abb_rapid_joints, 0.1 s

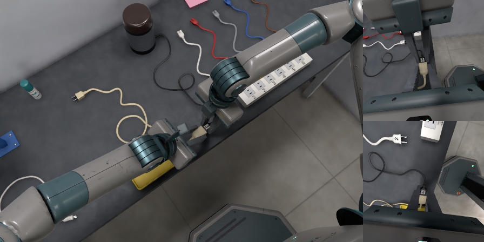R joints 102 36 -99 121 -81 74 -10, 496 -95 53, -2 16 -99, -100 -6 1, 21. L joints 110 29 -119 124 -90 24 7, 494 -52 56, 5 -65 -76, -100 -7 0, 27. Torso joints 558. Camera 292 141 944, 28 -19 -94, -58 -82 -1
T_ROB_R: MoveAbsJ [102.3,36.0,-99.4,121.1,-80.7,74.1,-10.0], vmax, fine, tool0;
T_ROB_R: g_MoveTo 20.6;
T_ROB_L: MoveAbsJ [110.3,29.0,-118.9,123.8,-90.3,24.2,6.9], vmax, fine, tool0;
T_ROB_L: g_MoveTo 27.5;
Set_torso [558.1];

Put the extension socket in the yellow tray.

T_ROB_R: MoveAbsJ [102.5,36.1,-99.5,121.2,-80.7,74.6,-10.0], vmax, fine, tool0;
T_ROB_R: g_MoveTo 1.0;
T_ROB_L: MoveAbsJ [110.1,28.9,-118.9,123.7,-90.7,23.9,7.2], vmax, fine, tool0;
T_ROB_L: g_MoveTo 0.3;
